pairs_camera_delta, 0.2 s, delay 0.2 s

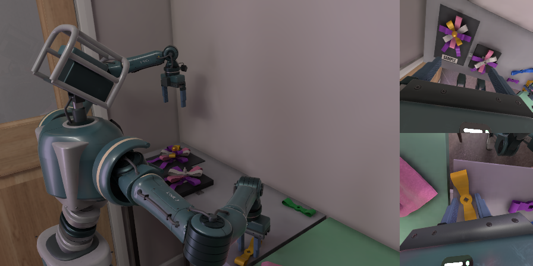R 145 346 979, 4 93 35, -82 -17 55, 38. L -111 -135 1433, 4 93 36, 68 23 -69, 110. Base. Camera 689, -4 -94 -35

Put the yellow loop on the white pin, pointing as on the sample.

R: position x=+0 y=+2 z=+1 rotation rx=-0.4 ry=-0.3 rz=-0.5 grip=-16 | L: position x=+0 y=+0 z=+0
